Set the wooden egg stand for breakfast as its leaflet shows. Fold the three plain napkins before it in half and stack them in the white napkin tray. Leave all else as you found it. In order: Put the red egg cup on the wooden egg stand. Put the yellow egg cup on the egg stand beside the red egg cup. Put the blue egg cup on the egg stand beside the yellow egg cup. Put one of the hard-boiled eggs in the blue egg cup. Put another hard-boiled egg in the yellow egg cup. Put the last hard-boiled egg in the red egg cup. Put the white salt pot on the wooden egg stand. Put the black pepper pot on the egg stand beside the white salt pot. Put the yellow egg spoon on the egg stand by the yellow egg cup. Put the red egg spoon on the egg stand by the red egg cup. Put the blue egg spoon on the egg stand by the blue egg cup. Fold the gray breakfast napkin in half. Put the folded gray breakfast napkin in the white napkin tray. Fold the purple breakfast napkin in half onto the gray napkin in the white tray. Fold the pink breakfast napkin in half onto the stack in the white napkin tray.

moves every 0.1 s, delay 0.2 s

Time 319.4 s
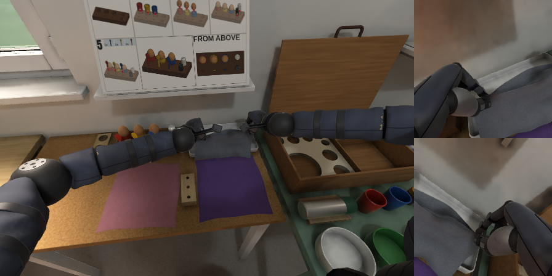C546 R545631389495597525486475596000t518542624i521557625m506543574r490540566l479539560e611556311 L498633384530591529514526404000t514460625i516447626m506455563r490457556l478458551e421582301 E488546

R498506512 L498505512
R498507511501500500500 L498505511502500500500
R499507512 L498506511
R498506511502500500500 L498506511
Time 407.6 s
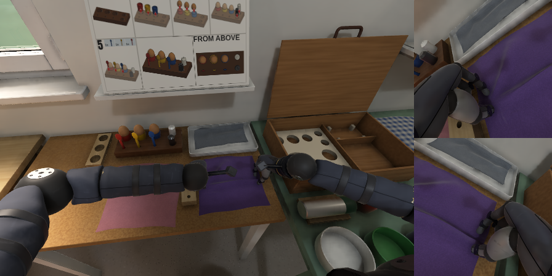C545 R550653348481598494490505599010t516525626i521559625m505541564r490538559l479538554e625588279 L498652344507600499510498401004t517469625i521440626m505460564r490463559l479462554e419588299 E488546

R500502502 L499501501
hold
hold
hold
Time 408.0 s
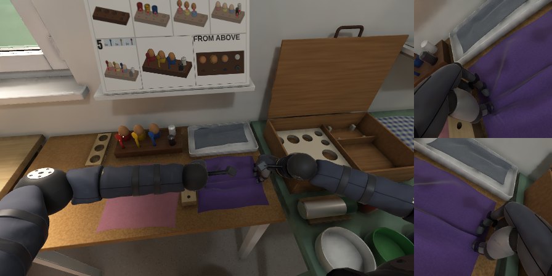C545 R550653348481598494490504599003t517532625i521559625m505541564r490538559l479538554e625588279 L497652343507600499510498401002t517467624i521441625m505460564r490463559l479462554e419588299 E488546

Rt500505499i500499500
Rt502520495i500494500
Rt502523494
Ri500496500
hold
Rt501507497
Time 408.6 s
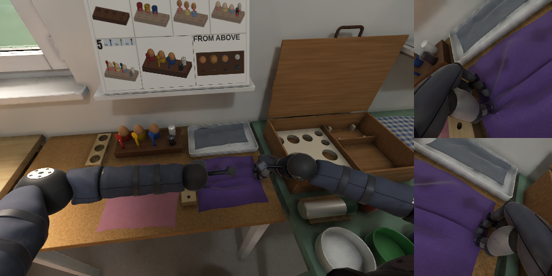C546 R550653348481598494490504599000t519547622i521556626m505541564r490538559l479538554e625588279 L497652343507600499510498401001t517467624i521441625m505460564r490463559l479462554e419588299 E488546

hold
Ri500497499
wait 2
R499501500
R499500500
R499498500
R500496500
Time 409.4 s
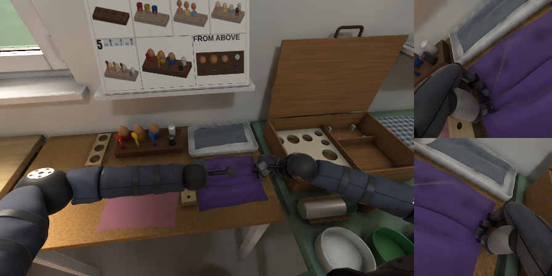C545 R550652348481598494490504599000t518548622i521558626m505541564r490538559l479538554e625588279 L497652343507600499510498401001t517467624i521441625m505460564r490463559l479462554e419588299 E488546

R500493501
R500492501
R500491500
R500491500
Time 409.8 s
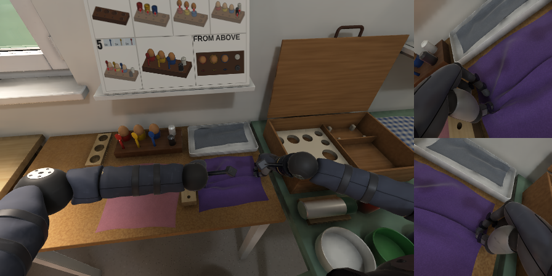C546 R550650348481598494490504599000t519549622i521559626m505541564r490538559l479538554e626587279 L497652343507600499510498401001t517467624i521441625m505460564r490463559l479462554e419588299 E488546

R500491500
R499492500
R499493500
R500494500
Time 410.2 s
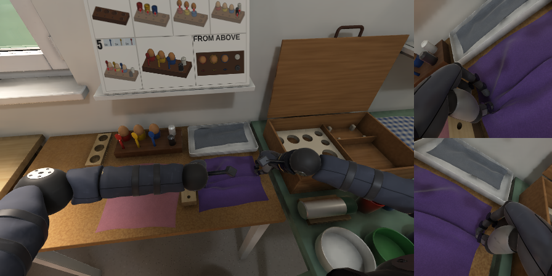C546 R550646348481598494490504599000t519549622i521559626m505541564r490538559l479538554e626585279 L497652343507600499510498401001t517467624i521441625m505460564r490463559l479462554e419588299 E488546

hold
R500498501
hold
hold
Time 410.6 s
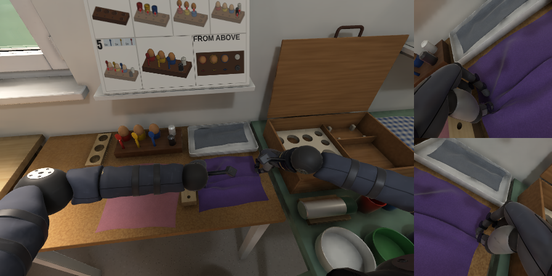C546 R550644348481598494490504599000t519549622i521559626m505541564r490538559l479538554e627584279 L497652343507600499510498401001t517467624i521441625m505460564r490463559l479462554e419588299 E488546

hold
L500500500
L500498500
R500500499 L500494500
R500500498 L500490500
R500500497 L500489498
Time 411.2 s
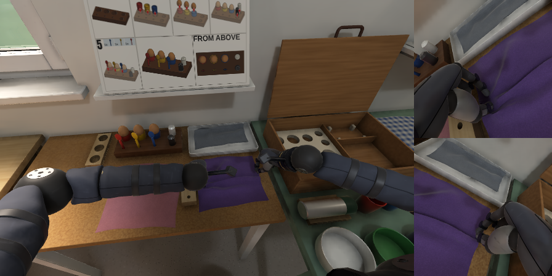C546 R550644348481598494490504599000t519549622i521559626m505541564r490538559l479538554e627584279 L497651343507600499510498401001t517467624i521441625m505460564r490463559l479462554e419587299 E488546

R500500496 L500489497
R500500497 L501493498
hold
hold
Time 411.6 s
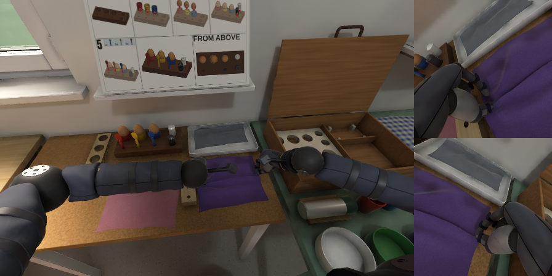C546 R550644347481598494490504599000t519549622i521559626m505541564r490538559l479538554e627584279 L498647342507600499510498401001t517467624i521441625m505460564r490463559l479462554e419586299 E488546

hold
R499500493499500499500t496481503i494504499m501502509r500502507l500501503 L501498493499500500500t498509500i495491500m501498509r500497507l500499504
R499500487t497473503i496512499 L503496486498500499500t498518500i495482500e499497501
R500500483498500499500t497467502i496521499 L504496481498500499500t499524500i496476500
R500500481497500498500t499473501i498523500l500500502 L504497479497500499500i498482500m500498504
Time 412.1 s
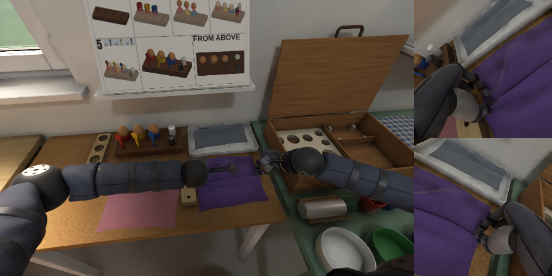C546 R550644345482598494490505599000t517541623i518560626m506541568r491539563l479538556e628583278 L498647340507600498510497401008t516471624i518436626m506459569r491461562l479462556e418585299 E488546

R499501481497500498500m500501502 L504499479l500500501
R498501481498500498500t500492500 L504499479497500500500
R499501481498500498500l500501501 L504499479497500500500
R500500482498500499500 L504499479497500499500
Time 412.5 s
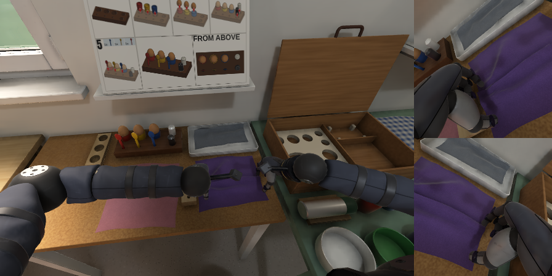C546 R550644337484598490490508599040t515509625i515585626m506543573r491540566l479538558e629581276 L500645331508599494510493401040t515491624i515415626m506457574r490460566l479462559e418587299 E488546

R499501482497499499500 L505500480497500499500e502502500
R498502483497499499500 L504500481497500499500e503501500
R499503487498500499500 L503502485
R500505491 L502505489499500500500
